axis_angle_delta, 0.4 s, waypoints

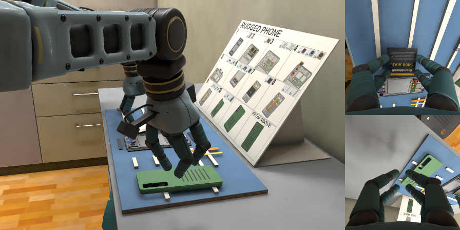R 397 -290 115, 22 13 -97, -50 87 0, 11, tips 19 -14 131, 19 14 131, -19 14 131, -19 -14 131. L 400 93 40, 17 -1 -99, 98 10 17, 52, tips 19 34 131, 19 -34 131, -19 -34 131, -19 34 131. Base. Camera 264 -749 384, 23 90 -36, 97 -24 2

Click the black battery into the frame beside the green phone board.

right position: 0.0 0.0 0.0; gripper: 1.2; thumb: 0.0 0.0 0.0; index: 0.0 0.0 0.0; middle: 0.0 0.0 0.0; ring: 0.0 0.0 0.0
left position: 0.0 -0.1 -0.7; rotation: 0.07 0.13 -0.99 0.5; gripper: 5.2; thumb: 0.0 0.0 0.0; index: 0.0 0.0 0.0; middle: 0.0 0.0 0.0; ring: 0.0 0.0 0.0
base: 0.0 0.0 0.0
